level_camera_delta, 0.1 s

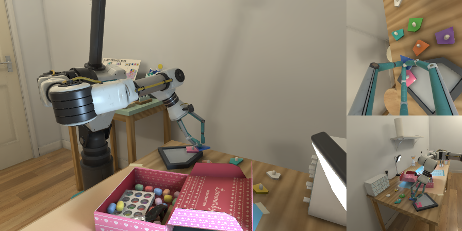R 105 397 933, 54 84 9, -82 54 -16, 8, tips 0 -10 199, 9 5 199, -9 4 199. Camera 462, 0 29 96, 100 1 0

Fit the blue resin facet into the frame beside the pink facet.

R459500499500448501492t500504499i493497498m507497498
